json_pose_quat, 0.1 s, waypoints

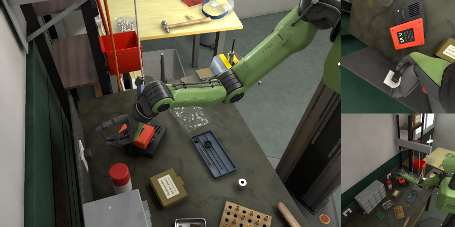R 701 -355 952, 92 -34 -22, -23 2 -97, 57, tips 15 11 124, 24 83 125, 6 82 125, -10 40 66. Camera 853 206 1678, -38 -54 -75, -81 58 0
{"arm": {"position": [0.701, -0.355, 0.952], "rotation": [0.342, -0.466, 0.627, -0.523], "gripper": 0.057, "thumb": [0.015, 0.011, 0.124], "index": [0.024, 0.083, 0.125], "middle": [0.006, 0.082, 0.125], "ring": [-0.010, 0.040, 0.066]}}

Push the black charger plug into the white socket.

{"arm": {"position": [0.692, -0.360, 0.976], "rotation": [0.363, -0.470, 0.616, -0.517], "middle": [0.006, 0.083, 0.125], "ring": [-0.010, 0.041, 0.065]}}
